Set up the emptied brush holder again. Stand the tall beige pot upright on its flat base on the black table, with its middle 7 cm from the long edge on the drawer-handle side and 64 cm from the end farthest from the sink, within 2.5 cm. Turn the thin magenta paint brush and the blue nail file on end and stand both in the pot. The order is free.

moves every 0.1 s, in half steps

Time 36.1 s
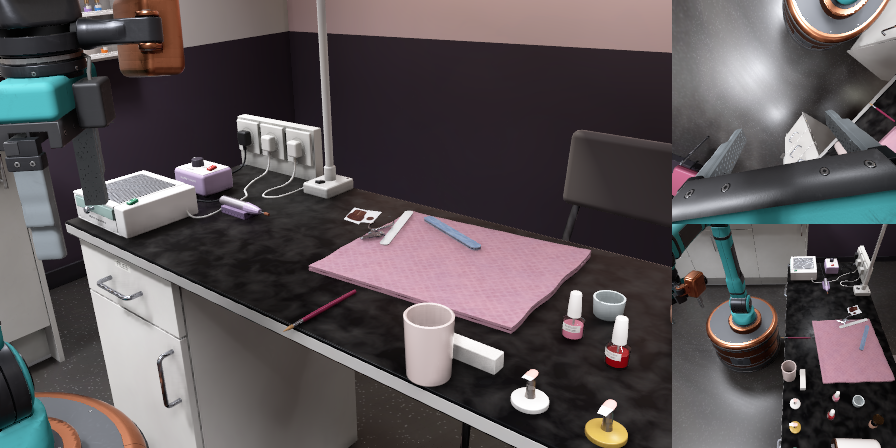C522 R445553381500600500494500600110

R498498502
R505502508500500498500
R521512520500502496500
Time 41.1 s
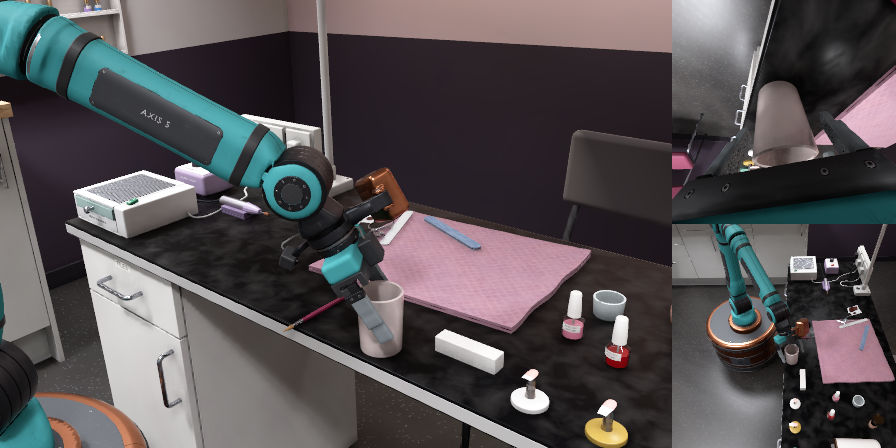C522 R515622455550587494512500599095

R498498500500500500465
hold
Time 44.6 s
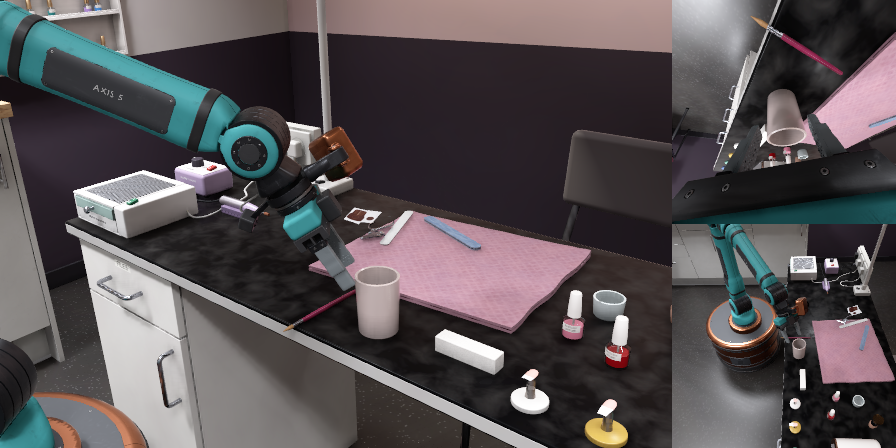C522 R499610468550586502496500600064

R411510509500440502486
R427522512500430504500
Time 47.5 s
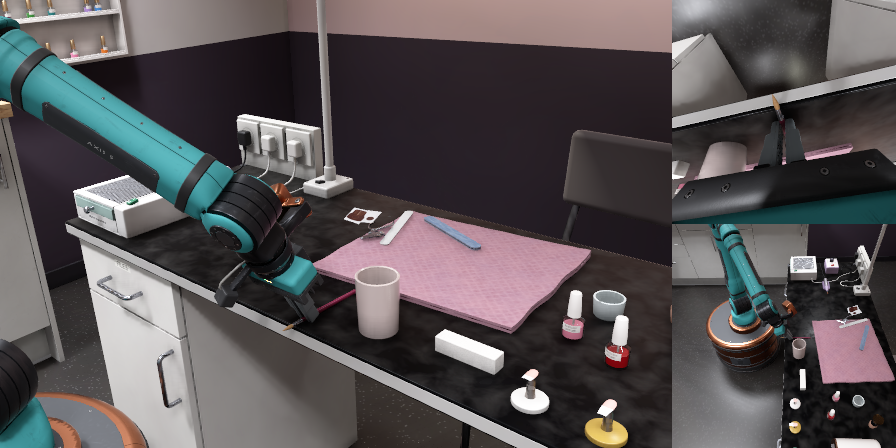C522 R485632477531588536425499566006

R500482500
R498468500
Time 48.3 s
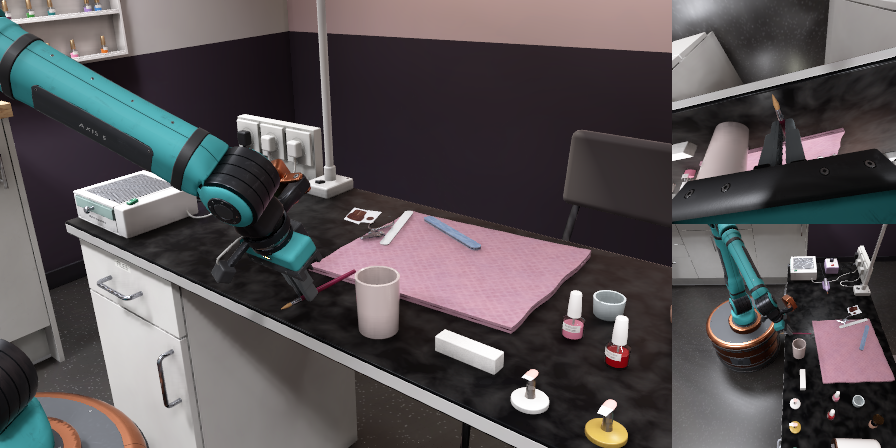C522 R485623477531588536425499566006

hold
hold
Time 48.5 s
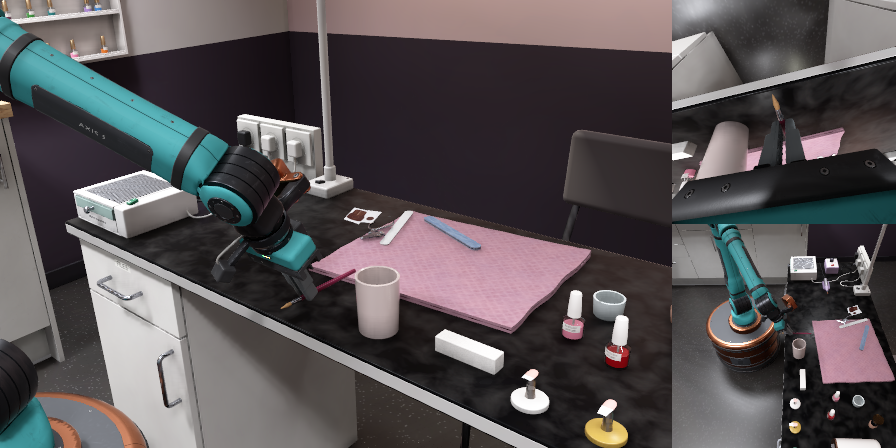C522 R485622477531588536425499566006

hold
R505480492492492499500
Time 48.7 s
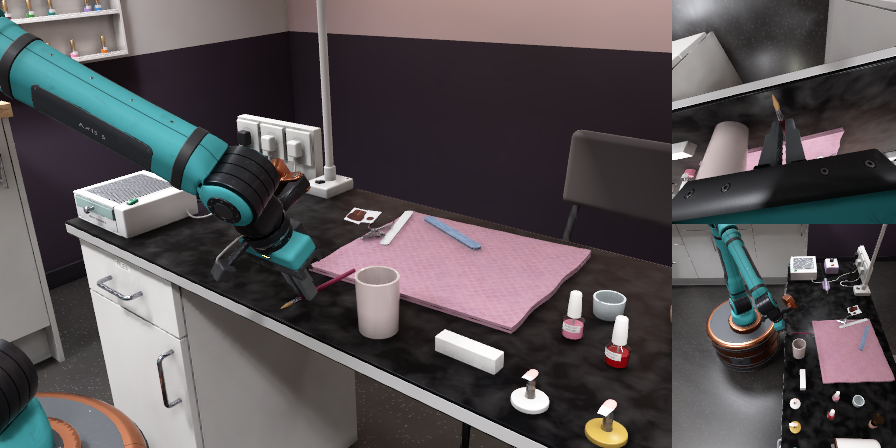C522 R485622477531588536425499566006

R513462485482484499500
R524438474468472500500
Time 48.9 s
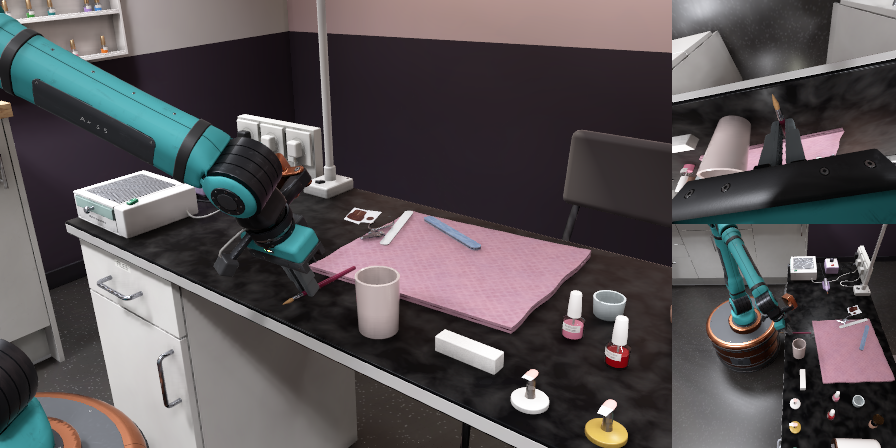C522 R486619476530590533422503562006

R533424466456462499500
R541416461448456498500
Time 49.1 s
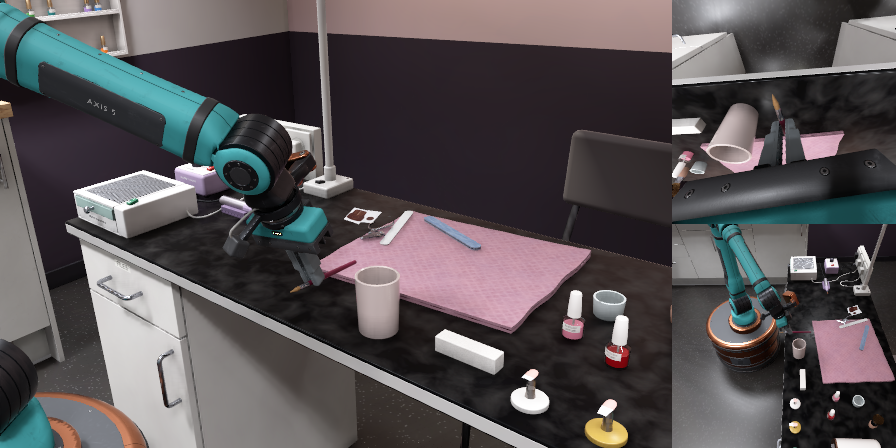C522 R489613473527593525415510552006

R547414462442452500500
R549418466440450499500
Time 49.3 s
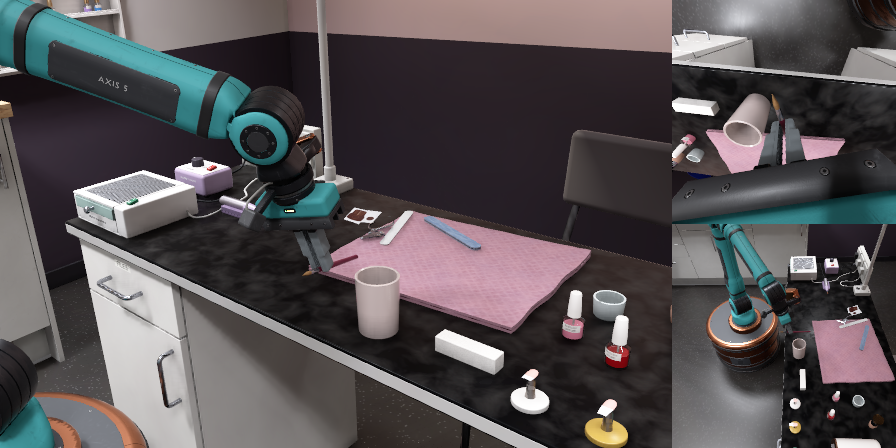C522 R493607470524596513409518538006

R550422472440450499500
R550426478440448499500
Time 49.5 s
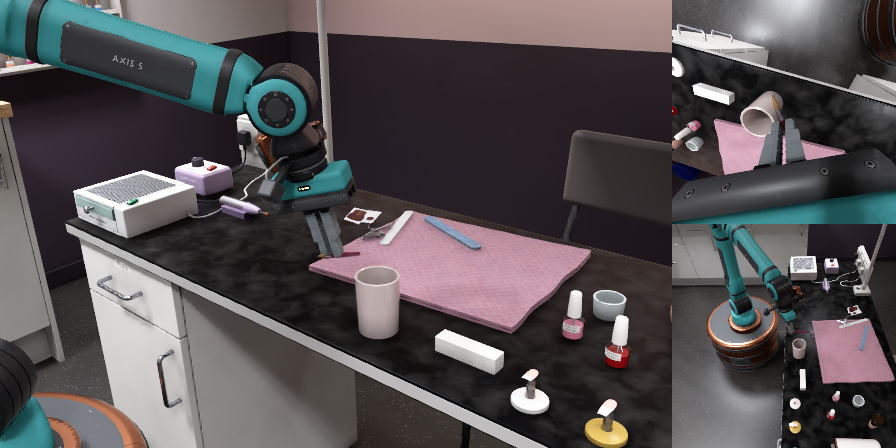C522 R497601468524597500405523521006

R550430482440448499500
R547434488440448499500
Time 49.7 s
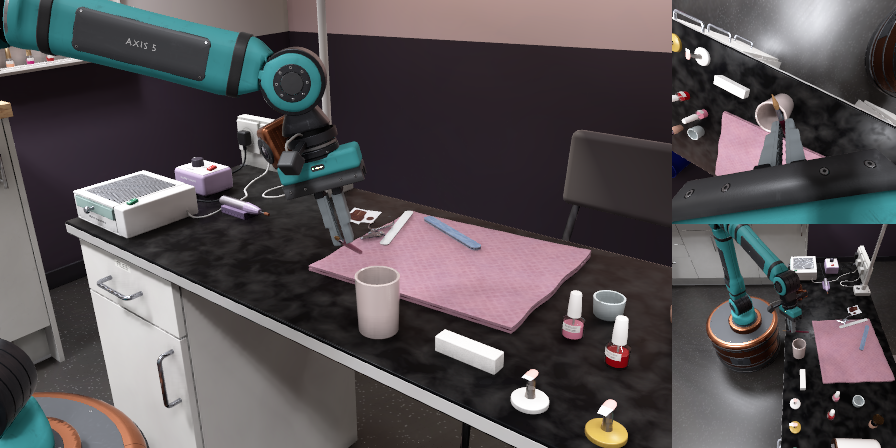C522 R501595466524596488403525503006

R547440492440450497500
R544444497440450497500
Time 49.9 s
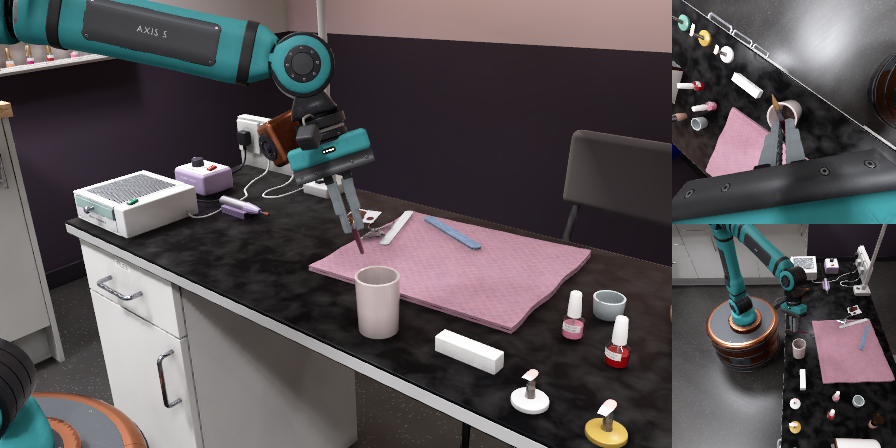C522 R505591465528593476404525485006

R544448501440450497500
R540454505440450497500
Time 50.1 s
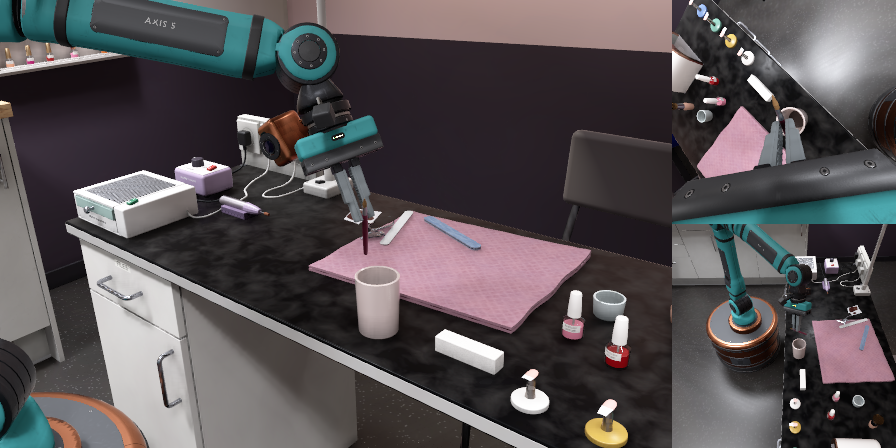C522 R508588465531589468407522472006

R538460507440448497500
R534466505442450498500
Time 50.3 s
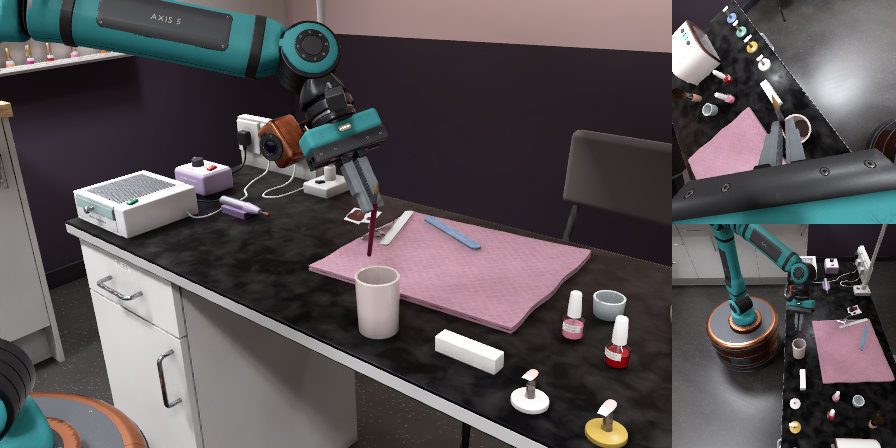C522 R512584466538581456413515452006

R532472500444454500500
R527480494456464499500
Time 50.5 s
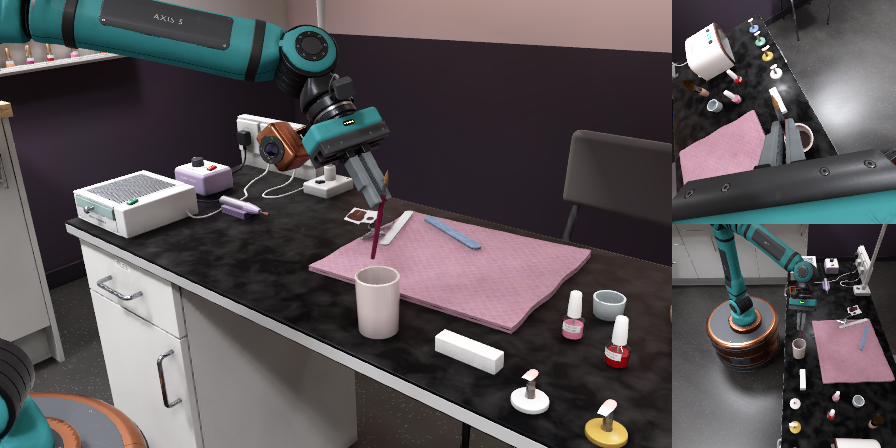C522 R514582466544574450420507440006

R521486486468474500500
R511492487482484499500
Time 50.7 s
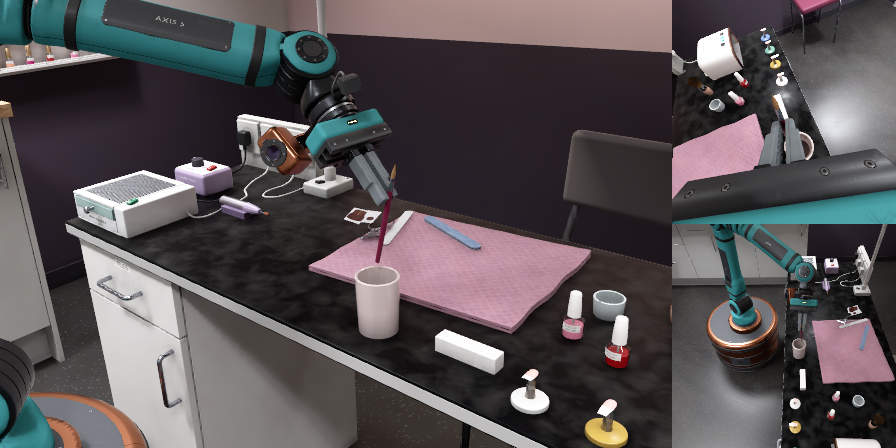C522 R516581465548570447424502435006

R505494490
hold
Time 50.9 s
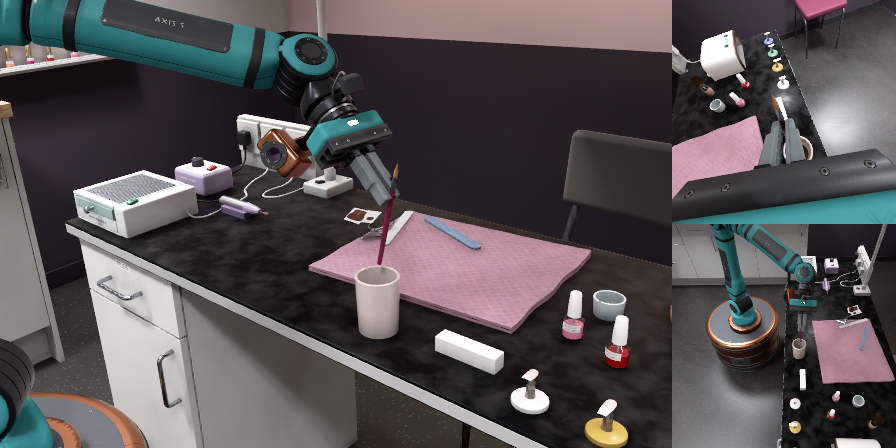C522 R517581464550568446426500432006

hold
hold
R496514498
